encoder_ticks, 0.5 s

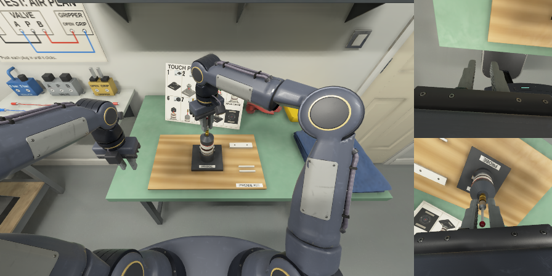R joints -14 46 32 69 -37 87 -164, 507 0 221, 0 0 -100, -53 85 0, 17. L joints -3 3 0 114 -22 66 12, 357 259 190, -1 0 -100, 1 -100 0, 25. Torso joints 522. Base. Head 0 49. Camera 51 1 682, 66 0 -76, 0 -100 0
1894,2566,2411,2829,1621,3033,178,17,2018,2079,2046,3340,1798,2804,2187,25,522,0,0,2048,2047,2605

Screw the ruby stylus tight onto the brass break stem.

1894,2567,2410,2827,1622,3035,179,9,2017,2079,2046,3340,1798,2804,2187,25,522,0,0,2048,2049,2605
